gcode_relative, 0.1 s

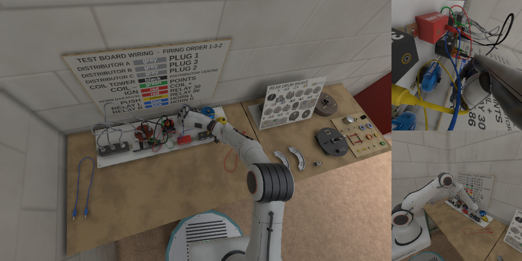R 847 149 131, 93 20 -31, -18 98 6, 0, tips 25 52 155, 26 76 157, 9 64 89, -14 61 80, -32 60 72. Base. Camera 300 244 989, 42 -14 -89, -9 -99 11

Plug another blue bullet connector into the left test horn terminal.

G91 G1 X0.4 Y-0.2 Z-0.1 A0.0 B-0.4 C-0.4 S0.0
M100 (thumb) -0.9 0.2 0.1
M100 (index) 1.1 -2.1 -0.9
